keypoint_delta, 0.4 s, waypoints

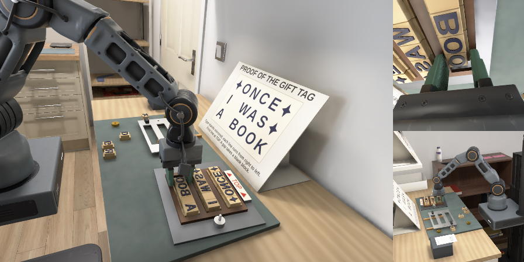R -15 379 486, 1 100 -1, -95 0 -31, 37. Base. Camera 421, 4 45 89, 100 -8 0

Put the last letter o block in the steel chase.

R500475504496500501504500503 B500500499
